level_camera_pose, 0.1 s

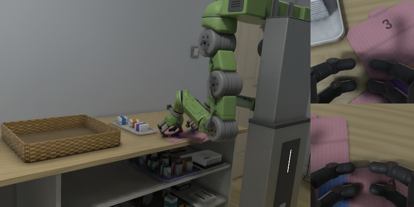R 235 431 1647, -41 85 33, 63 0 78, 19, tips 18 -17 131, 18 17 131, -18 18 130, -18 -14 130. L 93 433 1513, -21 85 49, 91 -1 41, 18, tips 18 17 131, 18 -17 130, -18 -16 130, -18 17 130. Base. Camera 1242, 1 18 98, 100 -6 0
R559608662459585533563500578019t500500500i500500500m500500500r500500500 L523608628479585549591499541018t500500500i500500500m500500500r500500500 B500500500

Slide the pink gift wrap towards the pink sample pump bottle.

R558610661460585535566501575019m500501503r500497502 L521609629480584550593500538019t500500499m500496502r500503503
